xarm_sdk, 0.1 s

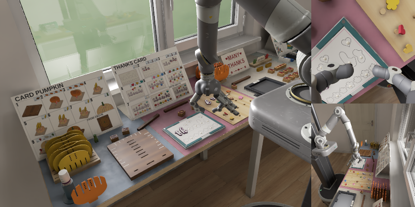R 473 50 67, -2 -3 -100, -65 -76 3, 32, tips 0 -29 158, 30 120 161, 0 26 161, -30 123 158. Base. Camera -277 681 701, 78 -37 -51, -48 -87 -10
arm.set_servo_cartesian([472.9, 50.4, 66.6, 178.2, -0.2, -40.5])
arm.set_gripper_position(177)
arm.move_thumb(0.0, -28.6, 157.7)
arm.move_index(30.3, 119.7, 161.4)
arm.move_middle(0.0, 26.4, 160.5)
arm.move_ring(-30.3, 123.2, 158.4)
base.move(0.0, 0.0, 0.0)

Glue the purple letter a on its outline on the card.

arm.set_servo_cartesian([503.8, -3.5, 66.5, 178.2, -0.2, -50.0])
arm.set_gripper_position(174)
arm.move_thumb(0.0, -29.4, 157.8)
arm.move_index(30.3, 124.4, 156.9)
arm.move_middle(0.0, 26.5, 160.4)
arm.move_ring(-30.3, 124.5, 156.9)
base.move(0.2, 0.0, 0.0)
